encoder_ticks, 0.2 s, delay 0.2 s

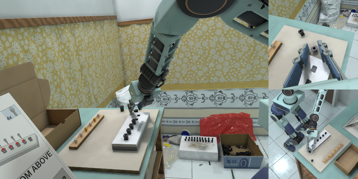R joints 152 -60 117 123 133 11 114, 466 -353 53, 25 -70 -67, -94 -34 0, 30. Torso joints 283. Base. Camera 456 513 396, 1 -96 -29, -99 2 -11
3782,1365,3377,3446,3562,2177,3344,30,283,0,0,2048

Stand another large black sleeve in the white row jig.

3780,1359,3377,3448,3566,2180,3345,0,283,0,0,2048
